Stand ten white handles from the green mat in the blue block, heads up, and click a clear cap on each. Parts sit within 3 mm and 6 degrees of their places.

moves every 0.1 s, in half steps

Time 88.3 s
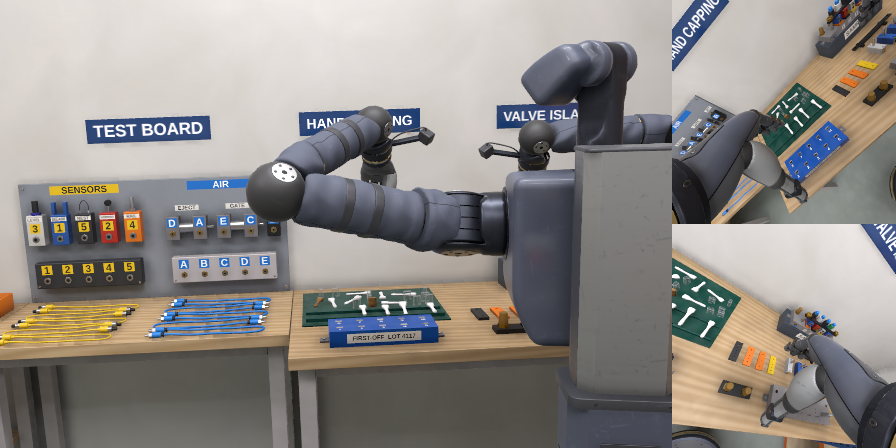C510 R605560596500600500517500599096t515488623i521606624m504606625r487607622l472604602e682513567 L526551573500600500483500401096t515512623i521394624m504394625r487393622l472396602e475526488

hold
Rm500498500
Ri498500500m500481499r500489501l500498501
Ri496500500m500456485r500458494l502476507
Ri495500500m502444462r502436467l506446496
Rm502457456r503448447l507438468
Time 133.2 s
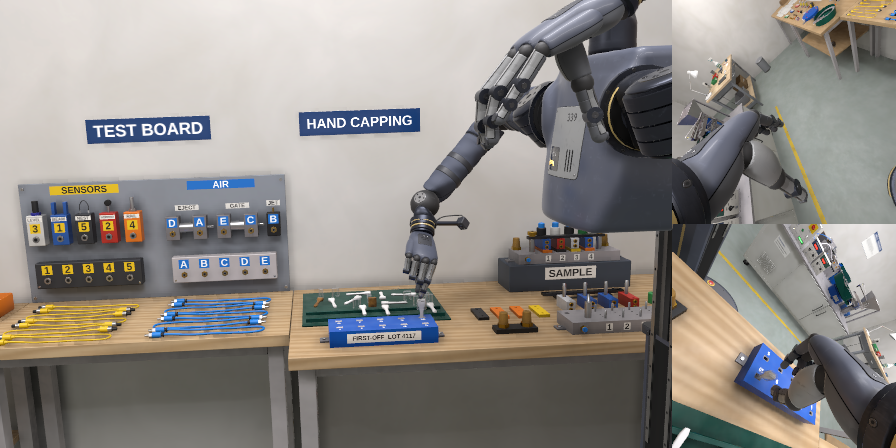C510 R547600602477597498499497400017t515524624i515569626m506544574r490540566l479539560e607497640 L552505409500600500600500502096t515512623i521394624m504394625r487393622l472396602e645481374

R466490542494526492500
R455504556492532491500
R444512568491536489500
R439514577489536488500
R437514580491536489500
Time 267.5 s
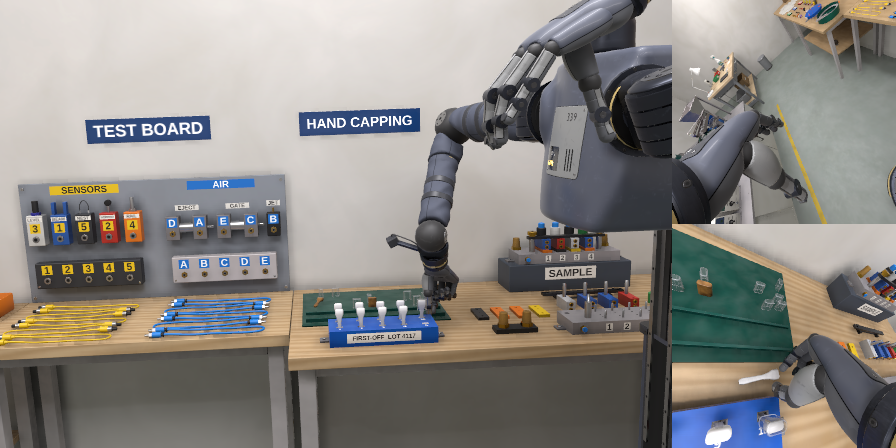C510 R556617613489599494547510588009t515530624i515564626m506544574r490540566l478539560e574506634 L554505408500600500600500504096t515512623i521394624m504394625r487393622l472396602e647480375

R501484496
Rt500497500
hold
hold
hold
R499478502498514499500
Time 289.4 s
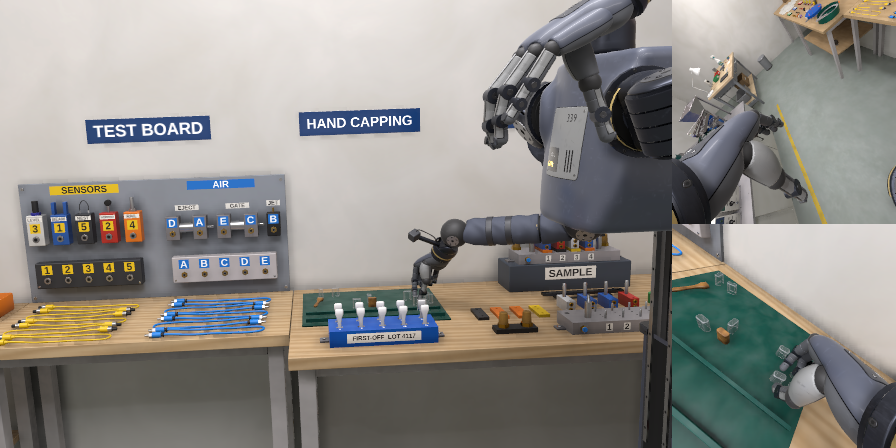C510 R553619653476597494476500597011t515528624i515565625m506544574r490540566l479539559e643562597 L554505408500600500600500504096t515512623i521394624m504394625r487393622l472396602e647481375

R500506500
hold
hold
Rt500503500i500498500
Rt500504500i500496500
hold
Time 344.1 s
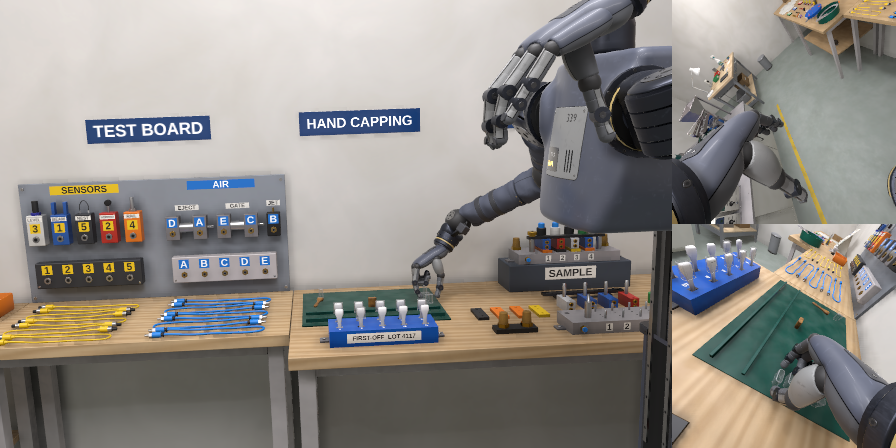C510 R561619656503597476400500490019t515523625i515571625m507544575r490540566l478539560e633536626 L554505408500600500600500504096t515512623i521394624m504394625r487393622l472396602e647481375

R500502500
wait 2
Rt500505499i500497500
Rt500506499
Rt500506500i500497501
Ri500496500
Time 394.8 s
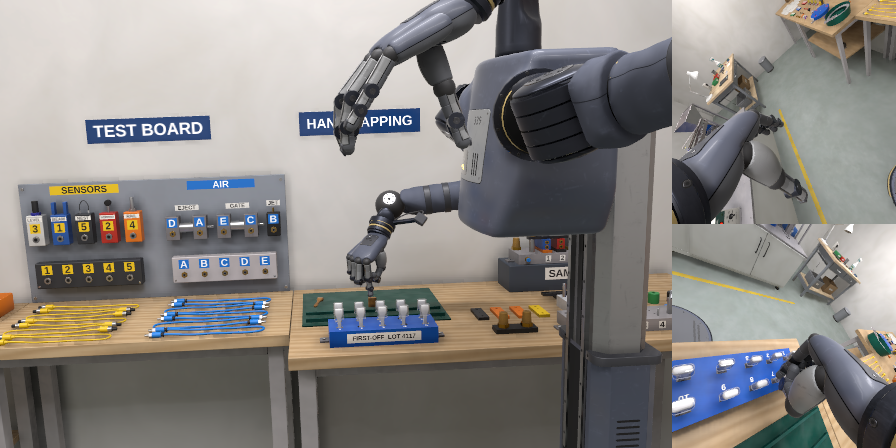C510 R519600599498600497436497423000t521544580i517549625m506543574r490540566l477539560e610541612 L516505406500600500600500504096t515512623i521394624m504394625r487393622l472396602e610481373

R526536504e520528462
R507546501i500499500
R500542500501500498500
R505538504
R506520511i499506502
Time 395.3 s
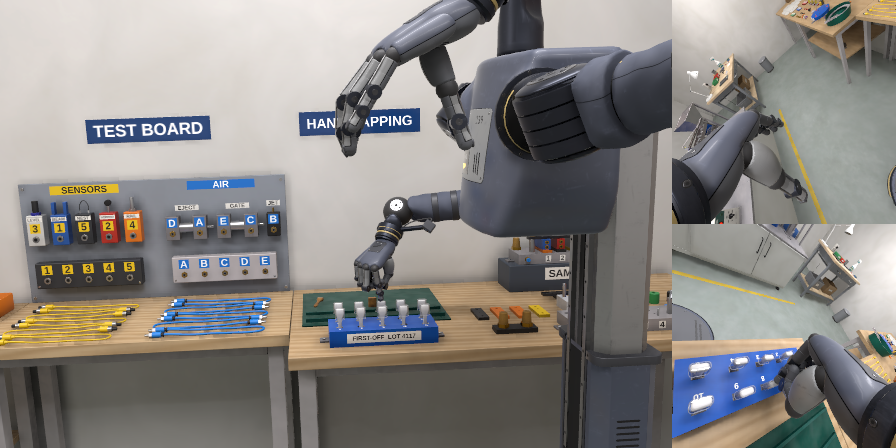C510 R522604598497600497436496423000t521543581i519540621m506543574r490540566l477539560e612545607 L517505404500600501600500504096t515512623i521394624m504394625r487393622l472396602e610480373

R504502514i499507503
R501488511i499506502
R507478504i499506502
R531478498e526502472
R552488497i500502501e540516444
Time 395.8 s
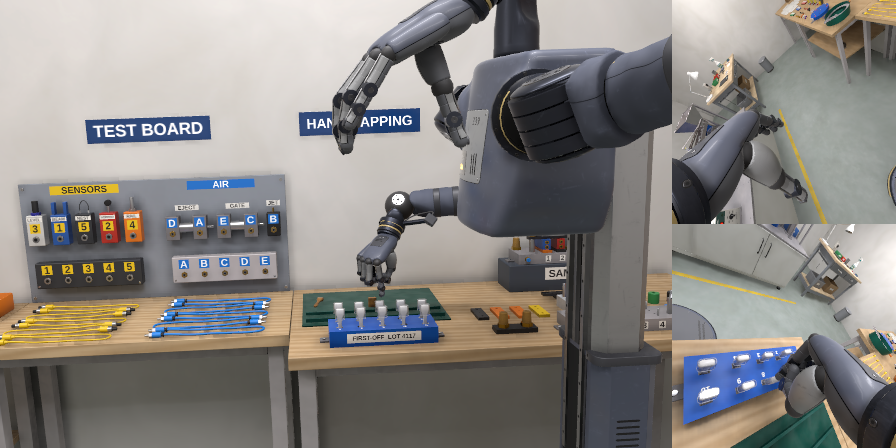C510 R525600600498600497436497423000t521544580i517547624m506543574r490540566l477539560e615544605 L516505406500600500600500504096t515512623i521394624m504394625r487393622l472396602e610481373

R558500500e537528429
R550514503e523534430
R526536504e504536446
R507546501e492528472
R500540500
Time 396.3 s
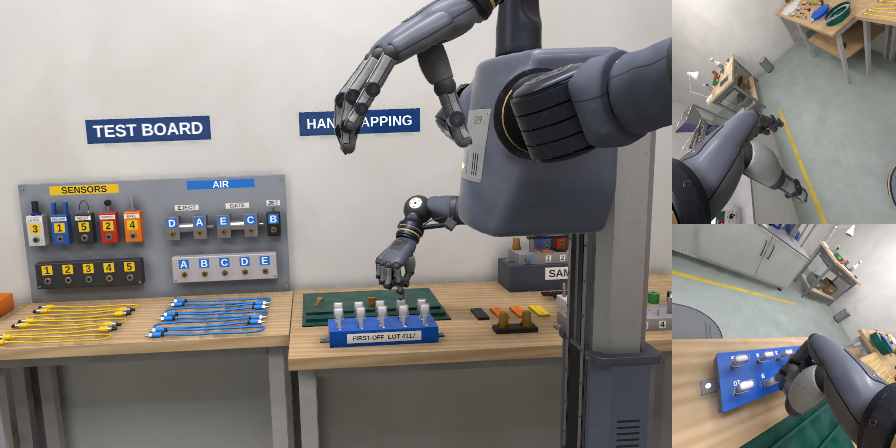C510 R534603599497600497436495423000t521544580i519542622m506543574r490540566l477539560e620552591 L516505406500600500600500504096t515512623i521394624m504394625r487393622l472396602e610480373

Ri499505502
R504518511i498511504
R505500512i497513505
R502486510i497512504
R500480503
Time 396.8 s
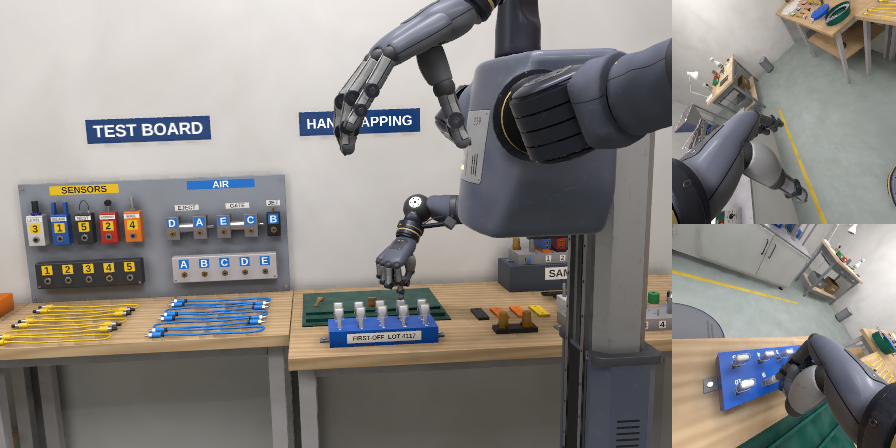C510 R535603600499600497436497423000t521544580i517548625m506543574r490540566l477539560e620551591 L516505407500600500600500504096t515512623i521394624m504394625r487393622l472396602e610481373

R500482497i499503501
Ri500499500
R498498499
hold
hold
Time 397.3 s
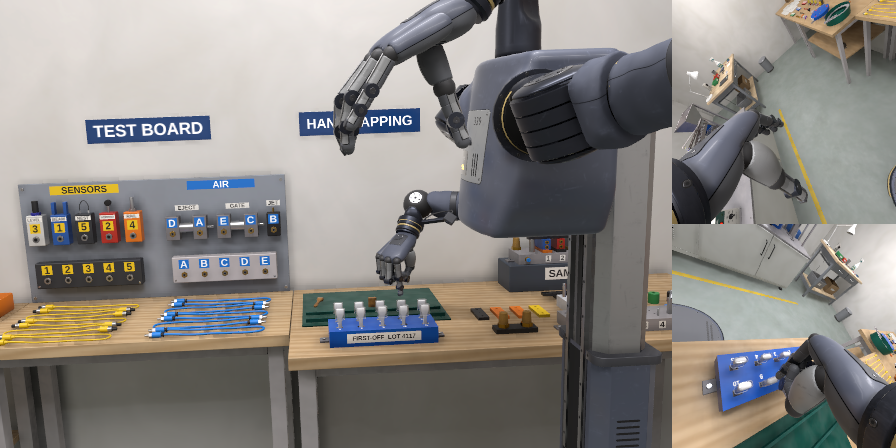C510 R535600600498600497436497423000t521544580i517548625m506543574r490540566l477539560e620551592 L516505406500600500600500504096t515512623i521394624m504394625r487393622l472396602e610481373

R523498501
R547498501e527496460
R558502500e530504441
R555508497499502502500e524502447
R535514499
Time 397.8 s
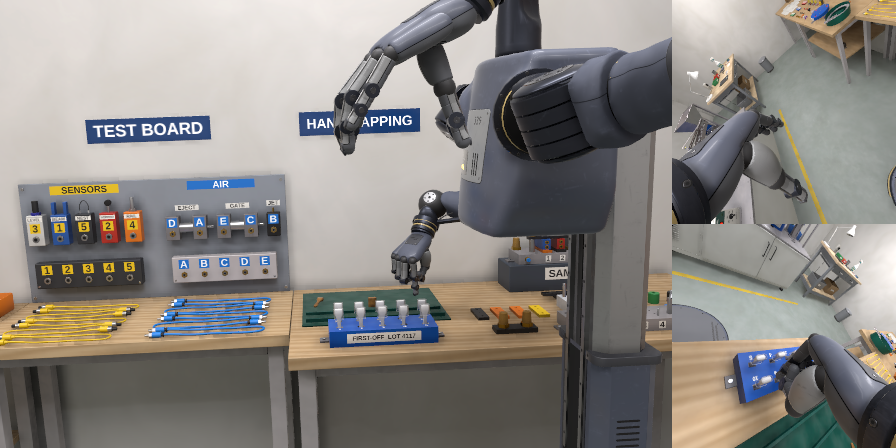C510 R545601600497600497436496424000t521544580i517548625m506543574r490540566l477539560e626550582 L516505406500600500600500504096t515512623i521394624m504394625r487393622l472396602e610481373

R511520502500500500500
R499516502
R499508502
R502506504
R502510507
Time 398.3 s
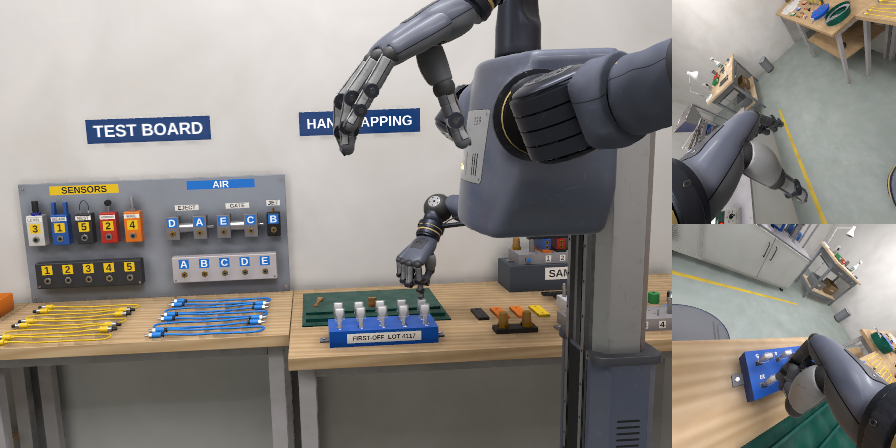C510 R547603600497600497436496424000t521544580i517546624m506543574r490540566l477539560e627550581 L516505406500600500600500504096t515512623i521394624m504394625r487393622l472396602e610481373

R500528506
R500542506i500503501
R502528507i499507503
R505508510i498510504
R504492511i498511504
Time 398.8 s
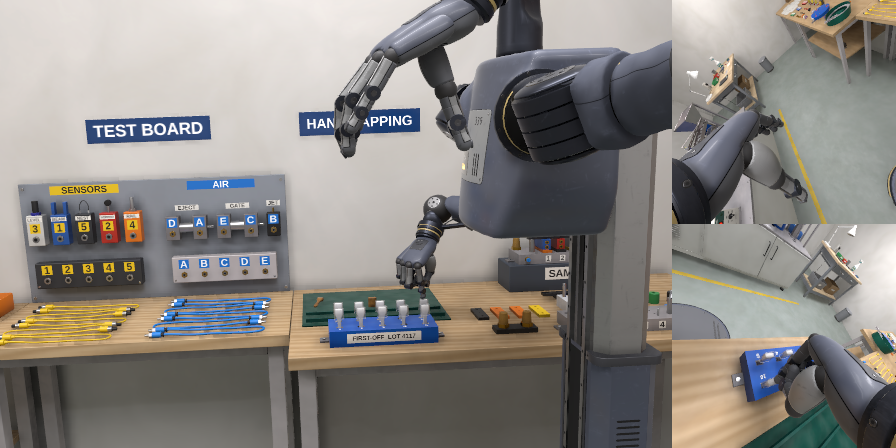C510 R547603600498600497436496423000t521543580i518542623m506543574r490540566l477539560e626550581 L516505405500600500600500504096t515512623i521394624m504394625r487393622l472396602e610481373

R500482503i498511503e498506490
R498478480i499506502e500510479
R499484455i499503501e506504468
R501496443i500500501
R502508449
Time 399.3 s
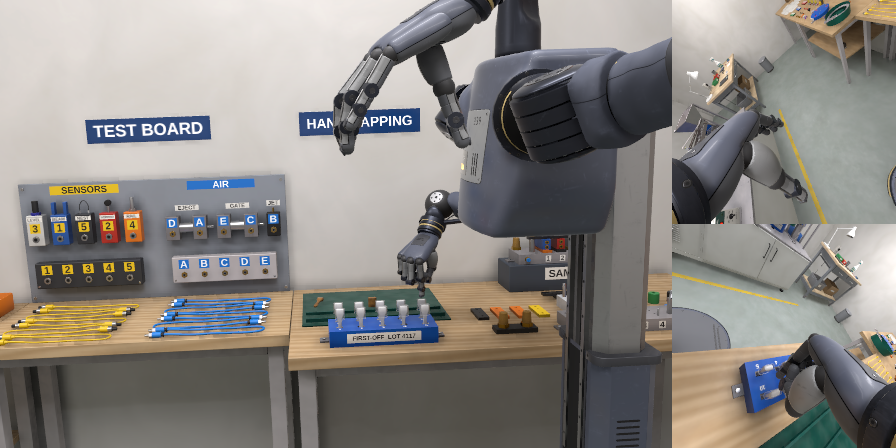C510 R547600593498600497436496424000t521544580i517549625m506543574r490540566l477539560e628551575 L516505405500600500600500504096t515512623i521394624m504394625r487393622l472396602e610481373

R501530472
R501546493
R500542500i500501500
R503540505i500502501
R505526510
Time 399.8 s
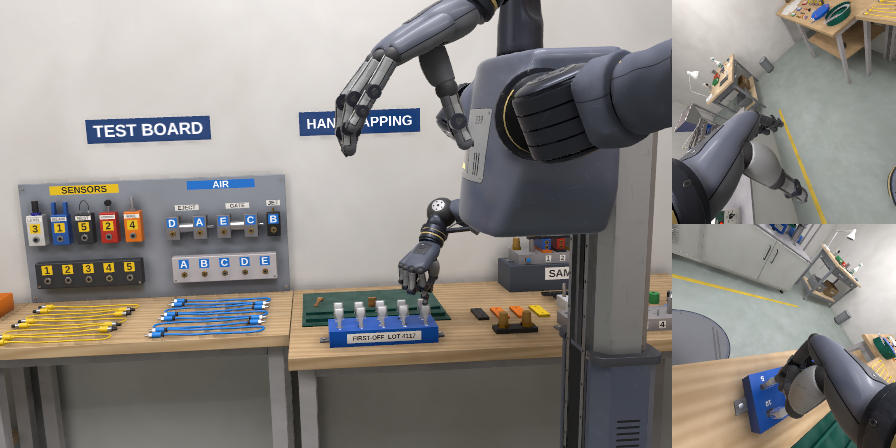C510 R547604588496600497436495423000t521543581i518542622m506543574r490540566l477539560e628552572 L517505404500600500600500504096t515512623i521394624m504394625r487393622l472396602e610480373

R504508517i499505502
R503494515
R498480509i498507502
R477478499i498507502
R454484495i499503501e471524528
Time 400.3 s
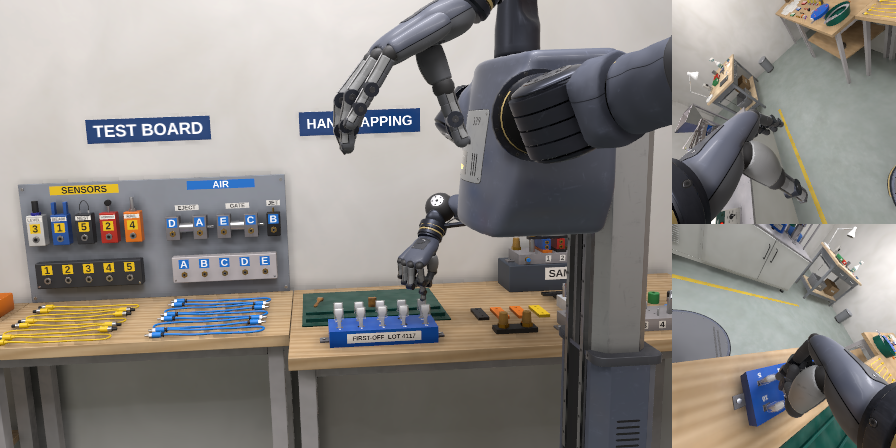C510 R546601590498600497435496424000t521544580i517547624m506543574r490540566l477539560e628552574 L516505406500600500600500504096t515512623i521394624m504394625r487393622l472396602e610481373

R440498496i500502501e457534532
R442510500i500499500e457532529
R465530501i500499500
R489544501
R503540500
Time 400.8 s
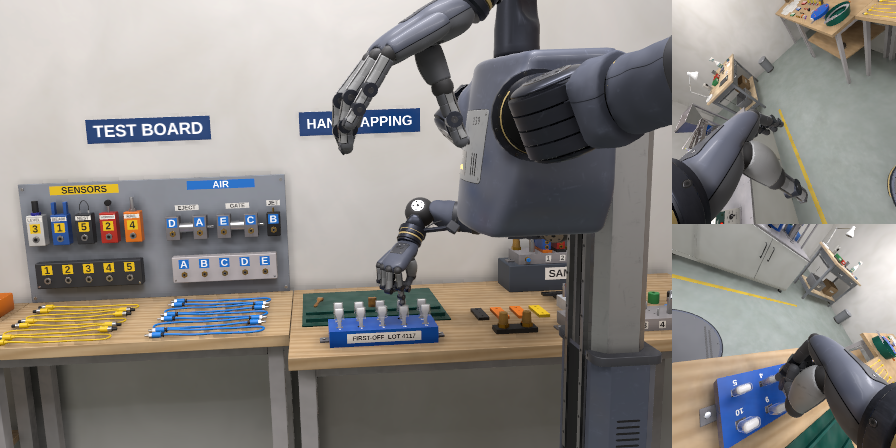C510 R534603589497600496436495424000t521544580i518543623m506543574r490540566l477539560e619558579 L516505406500600500600500504096t515512623i521394624m504394625r487393622l472396602e610481373

R507540504
R508526509i499506502
R508508512
R508492509i498509504
R500480506i498509504
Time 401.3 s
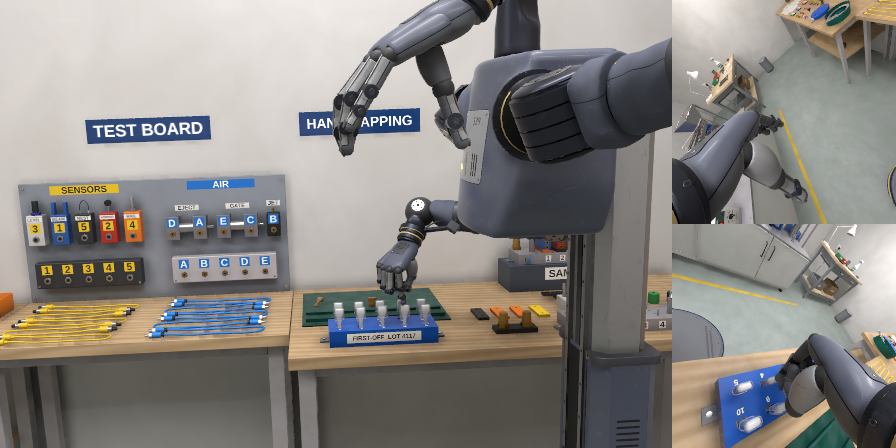C510 R535603589498600497436496424000t521544580i518545623m506543574r490540566l477539560e620558580 L516505406500600500600500504096t515512623i521394624m504394625r487393622l472396602e610481373

R479478500
R456486496i500501500
R443498499i500499500e452526528
R445510503i500499500e452526522
R465530501e468520507
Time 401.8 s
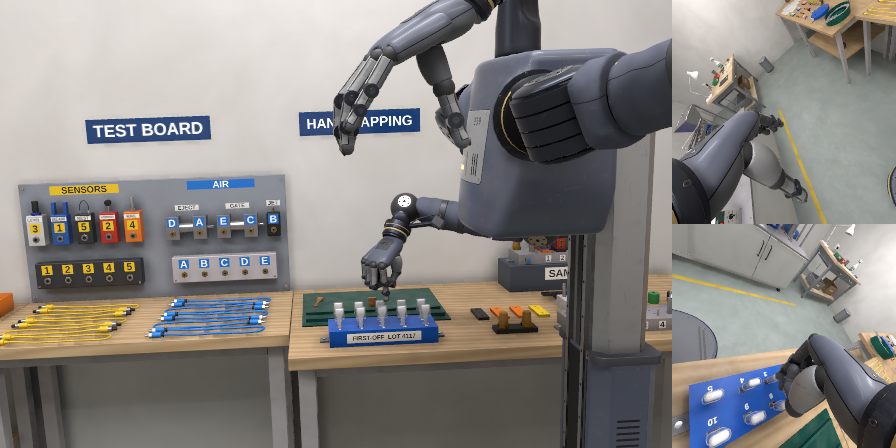C510 R524601589498600497436496424000t521544580i517548625m506543574r490540566l477539560e612562586 L516505406500600500600500504096t515512623i521394624m504394625r487393622l472396602e610481373

R489544498e487512491
R501540496
R506540500i500502501
R505526507i499508503
R504508511i498512505
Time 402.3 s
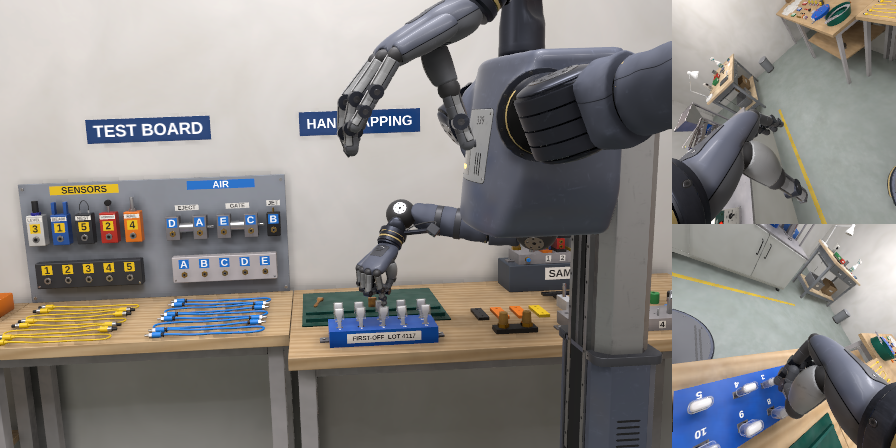C510 R522604588497600497436496424000t521543581i519538621m506543574r490540566l477539560e609564585 L517505405500600500600500504096t515512623i521394624m504394625r487393622l472396602e610481373

R502492510
R497480503i498512504
R479478497
R456484493i500501500
R442498497i500499500
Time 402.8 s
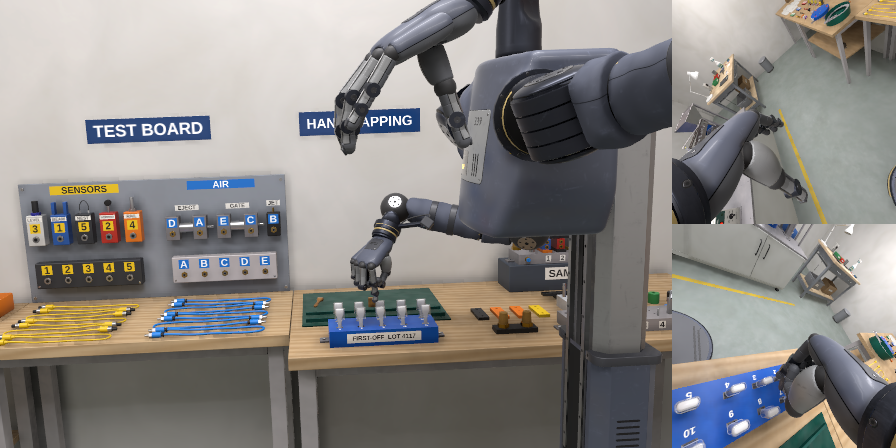C510 R518600588497600497436496424000t521544580i517548625m506543574r490540566l477539560e606564589 L516505406500600500600500504096t515512623i521394624m504394625r487393622l472396602e610481373

R443510501
R465528501e469516500
R489544501e489512485
R501540498
R507540501i499505502
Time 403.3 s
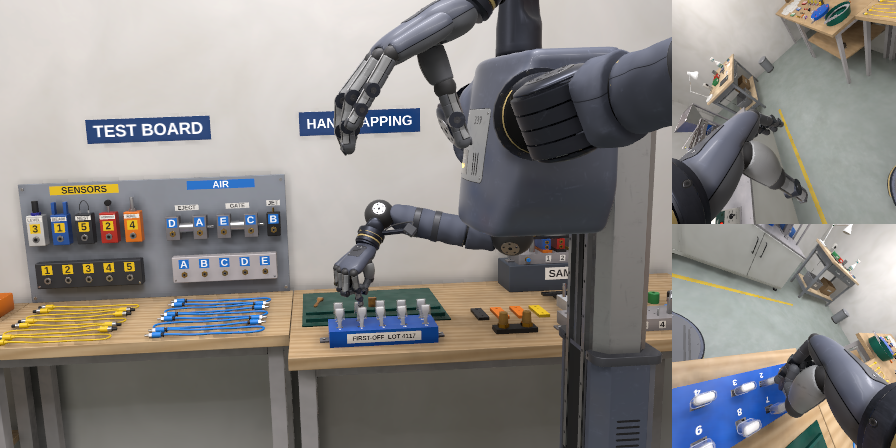C510 R509604588496600497436495424000t521544580i519539621m506543574r490540566l477539560e598567591 L517505405500600500600500504096t515512623i521394624m504394625r487393622l472396602e610480373

R506526505i499506503
R506508508i498510504
R505492507i498512505
R503480503
R503480500i498509503
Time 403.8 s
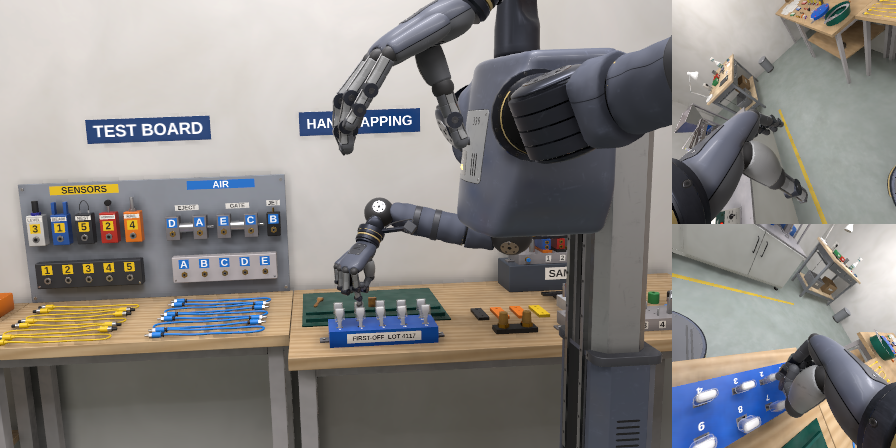C510 R510602589498600497435496424000t521544580i517548625m506543574r490540566l477539560e599567592 L516505407500600500600500504096t515512623i521394624m504394625r487393622l472396602e610481373

Ri500502501
Ri500499500
Ri500497499
hold
Ri500499500
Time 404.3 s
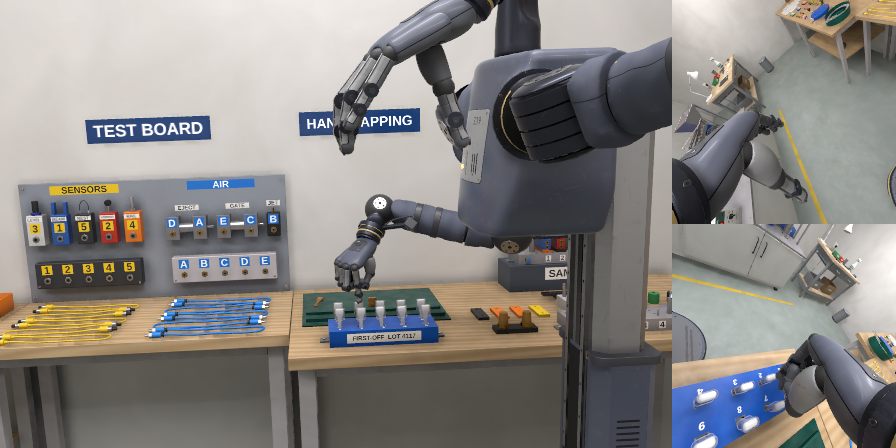C510 R510601589497600497436496424000t521544580i517547624m506543574r490540566l477539560e599567592 L516505406500600500600500504096t515512623i521394624m504394625r487393622l472396602e610481373

hold
R505484510
R512456532
R519448561e501482533
R525466587501498498500e501480533
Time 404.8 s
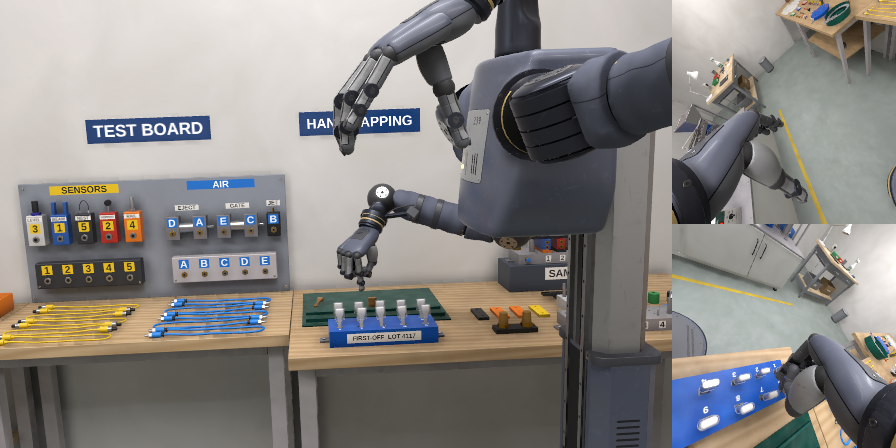C510 R512593595497600497436496424000t521544580i517548624m506543574r490540566l477539560e599564596 L516505406500600500600500504096t515512623i521394624m504394625r487393622l472396602e610481373

R529484601
R531490605
R531490605
R529490604
R523492581
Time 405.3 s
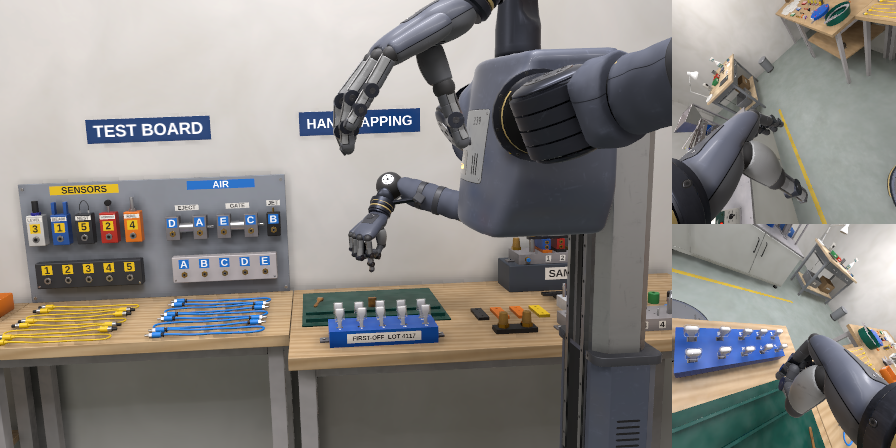C510 R520590622498600497436496423000t521544580i517548624m506543574r490540566l477539560e599557605 L516505406500600500600500504096t515512623i521394624m504394625r487393622l472396602e610481373

R513496540
hold
hold
hold
hold
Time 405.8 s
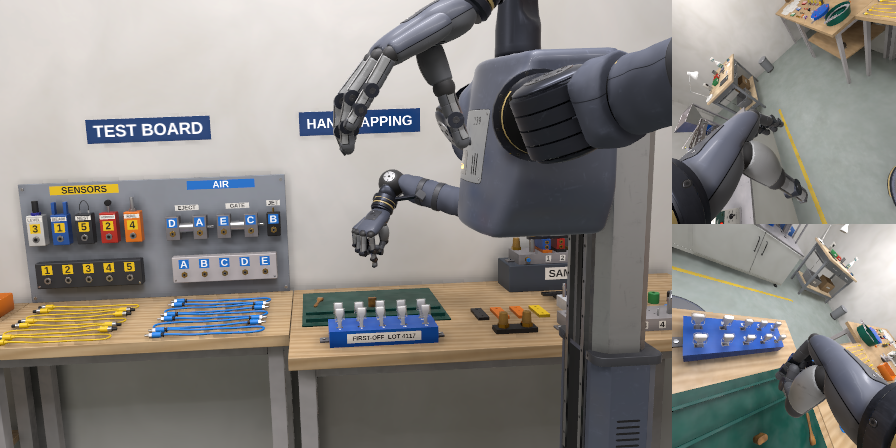C510 R522589627498600498436497423000t521544580i517548624m506543574r490540566l477539560e599556607 L516505406500600500600500504096t515512623i521394624m504394625r487393622l472396602e610481373

hold
hold
hold
hold
hold
